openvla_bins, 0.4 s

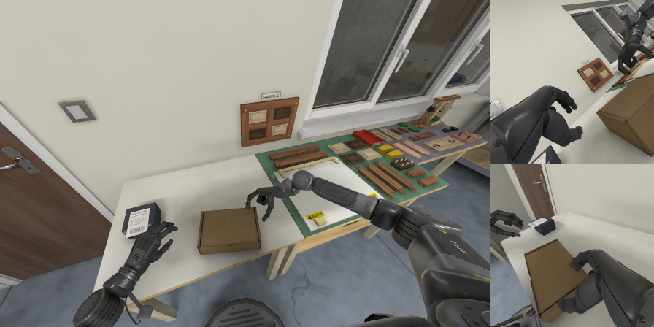R 44 191 648, -42 90 12, -72 -41 56, 67, tips 15 6 124, 23 88 125, 6 89 125, -10 40 66, -21 39 60. L -256 249 564, 25 0 97, -21 98 6, 34, tips 15 -22 124, 24 -71 125, 6 -72 125, -10 -40 66, -22 -39 59. Base. Camera 708, 0 -74 -67

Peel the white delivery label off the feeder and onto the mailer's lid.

131 133 123 179 141 110 179 128 128 128 128 128 128 128 128 128 128 128 128 128 128 128 79 140 124 148 92 98 99 128 137 130 129 123 129 128 123 129 128 128 129 128 128 128 128 128 128
